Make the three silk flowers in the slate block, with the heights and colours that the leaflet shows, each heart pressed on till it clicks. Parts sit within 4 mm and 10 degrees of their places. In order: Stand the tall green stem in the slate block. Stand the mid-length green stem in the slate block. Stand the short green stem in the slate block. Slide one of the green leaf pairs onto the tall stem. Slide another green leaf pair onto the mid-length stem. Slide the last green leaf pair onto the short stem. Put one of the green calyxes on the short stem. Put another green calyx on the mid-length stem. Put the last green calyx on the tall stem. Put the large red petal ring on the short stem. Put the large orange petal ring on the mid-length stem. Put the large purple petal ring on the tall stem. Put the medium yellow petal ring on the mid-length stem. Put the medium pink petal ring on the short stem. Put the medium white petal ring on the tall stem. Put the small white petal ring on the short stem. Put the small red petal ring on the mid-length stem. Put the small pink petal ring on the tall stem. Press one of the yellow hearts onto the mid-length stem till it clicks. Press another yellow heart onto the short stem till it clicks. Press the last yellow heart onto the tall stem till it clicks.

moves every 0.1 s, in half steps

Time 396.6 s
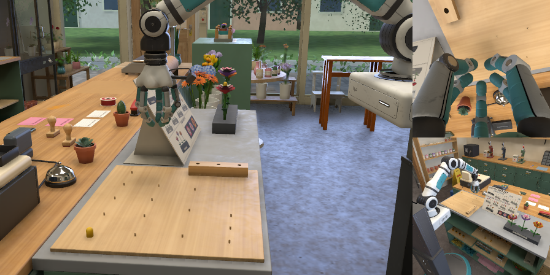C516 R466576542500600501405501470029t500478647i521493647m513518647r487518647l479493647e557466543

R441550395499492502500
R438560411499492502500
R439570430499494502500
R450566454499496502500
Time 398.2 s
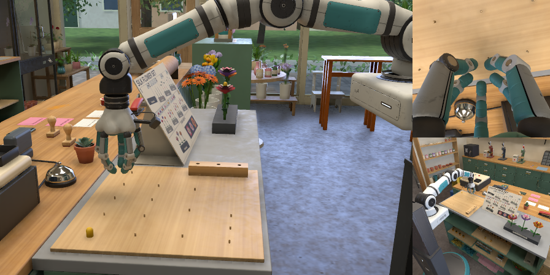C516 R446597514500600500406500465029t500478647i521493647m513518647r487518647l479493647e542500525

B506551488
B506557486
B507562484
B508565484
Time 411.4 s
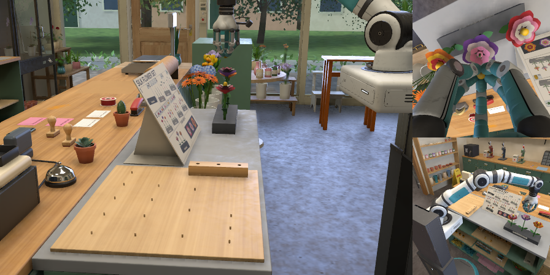C516 R519547712500600500402500482009t500487646i512496646m507510646r493510646l488496646e584469635

R502524501502502501500
R501514498
hold
hold
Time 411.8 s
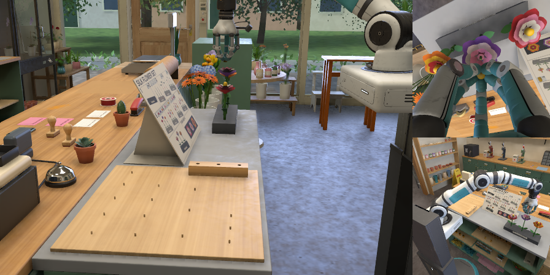C516 R519552712500600500402500483009t500487646i512496646m507510646r493510646l488496646e584470635

hold
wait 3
R508504496
R512510494
R512514494i482507487m491486490r509487491l518504489
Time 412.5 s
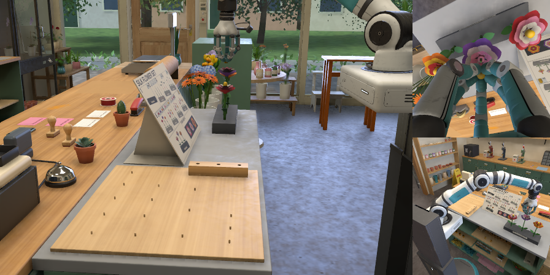C516 R520553712500600500402500483009t500487646i512496646m507510646r493510646l488496646e584469635

R509516495
R508516496
R504514498
R501512498
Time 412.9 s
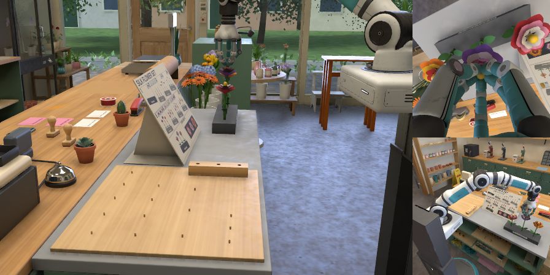C516 R521557712500600500402500483009t500487646i512496646m507510646r493510646l488496646e584469635

R501510498
R503510497
R503512497
R503512497
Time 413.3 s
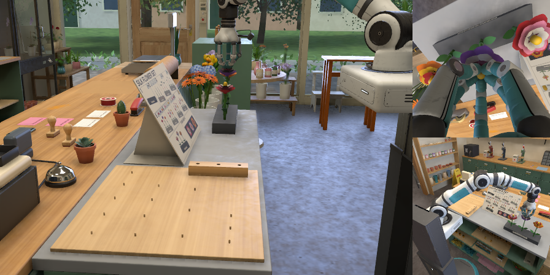C516 R521560712500600500402500483009t500487646i512496646m507510646r493510646l488496646e584470635

R503514497
R504520498
R504522498
R503522497
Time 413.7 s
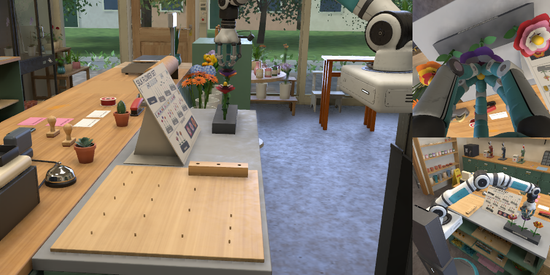C516 R521560712499600501402499483009t500487645i512496645m507510646r493510646l488496646e584470636

R503520497t500511494i483506490m490485489r511486489l517506489
R503508497
R503498497
R503496497
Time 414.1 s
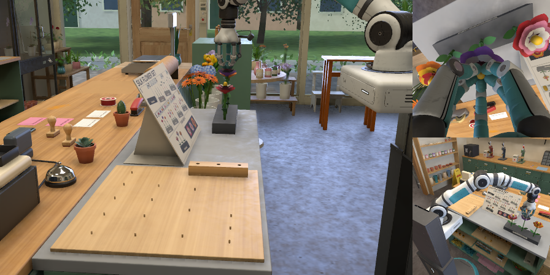C516 R521560712500600500402500483009t500487646i512496646m507510646r493510646l488496646e584470635

hold
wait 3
R504498498
hold
hold
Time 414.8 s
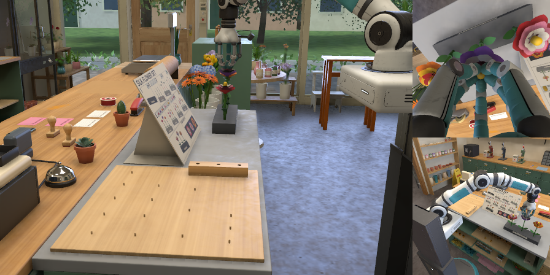C516 R521560712500600500402500483009t500487646i512496646m507510646r493510646l488496646e584470635

hold
R503496497t500506497i491503495m495492495r505493495l509503495
R503494497t500501500i499500500m500499500r500499500l501500500
Rt500499500i501500500m500501500r500501500l499500500
R501492498
R501490498t500499499i501500499m500500499r500500499l500500499
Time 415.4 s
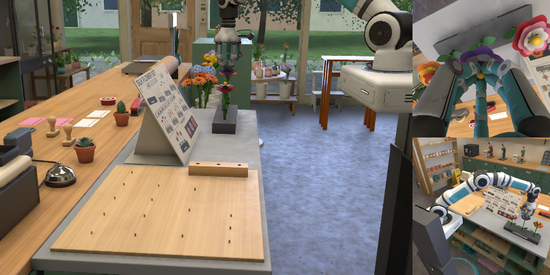C516 R521559712500600500402500483013t500485646i514495647m508511647r492511647l486496647e584470635

Rt500499499m501500499r499501499l499500499
R503494497t500495499i505498499m503504499r497504499l495498499
Rt500492501i509497500m506508500r494508500l492497500
Rt500494501i507498501r495507501
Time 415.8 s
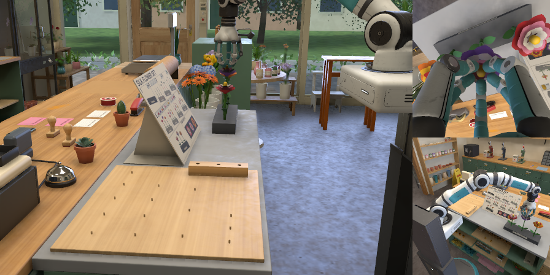C516 R521558712500600500402500483024t500479646i519493646m511516646r488516646l481494646e584470635

Rm503504501r497504501l496499501
hold
hold
R504478498t500498500i502500500m501502500r499502500l498499500
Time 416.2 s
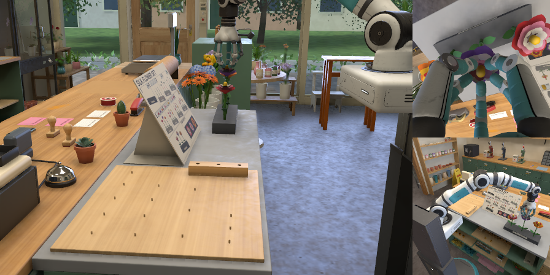C516 R521558711500600500402500483029t500477647i522493647m513518646r487518646l478493647e584470635

R504460498t500494500i505499500m503504500r497505500l495498500
R511452496t500491500i508497500m505507500r495507500l492497500
R524458496t500489500i511497500m507509500r494509500l490497500
R556460494t500490500i511496500m507509500r493509500l490497500
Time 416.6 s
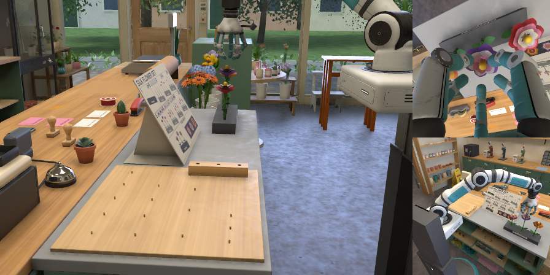C516 R525549711500600500402500482048t500467647i530490647m518526646r481526646l470490647e587466633

R589462492
R613464488
R621472488l498499500
R618480488
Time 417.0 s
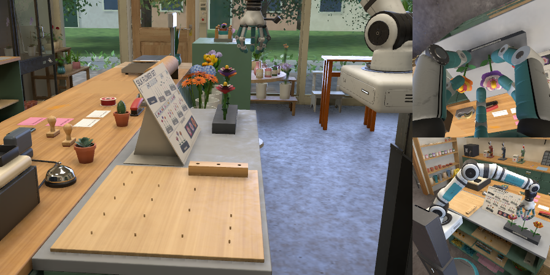C516 R549543709499600500402499483060t500462647i536488647m522531646r477531646l464489647e599452627

R607486489
R579494492
R551498495
R524500496
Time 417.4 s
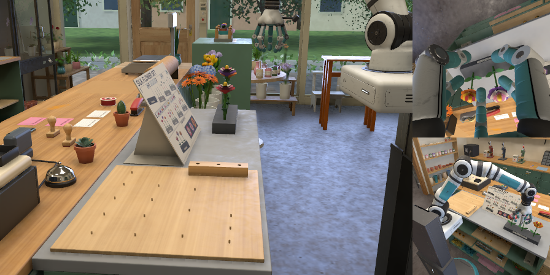C516 R564542708499600500402499483060t500462647i536488647m522531646r477531646l464488647e608445623

hold
hold
hold
hold
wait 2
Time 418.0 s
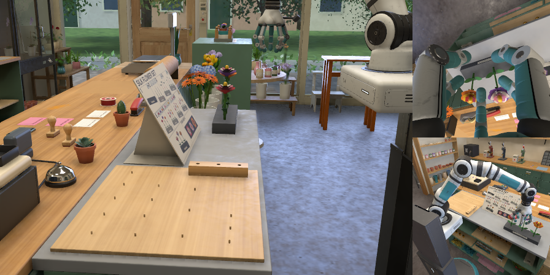C516 R564542708500600500402500483060t500462647i536488647m522531646r477531646l464488647e608445622

R498498499
hold
hold
R503498497
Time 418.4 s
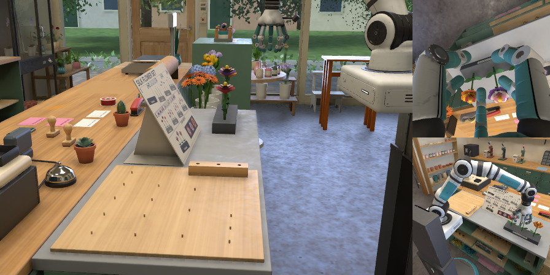C516 R564542708500600500402500483060t500462647i536488647m522531646r477531646l464488647e608445623

hold
hold
hold
hold
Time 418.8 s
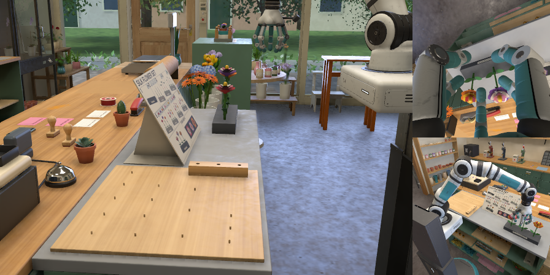C516 R564542708500600500402500483060t500462647i536488647m522531646r477531646l464488647e608445623

hold
hold
hold
hold
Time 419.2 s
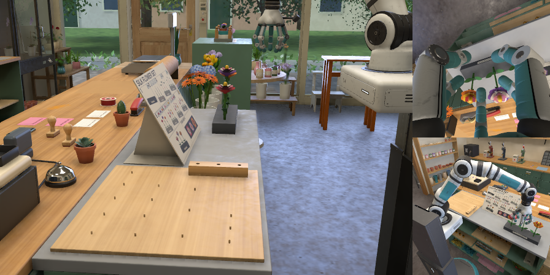C516 R564542708500600500402500483060t500462647i536488647m522531646r477531646l464488647e608445623

done
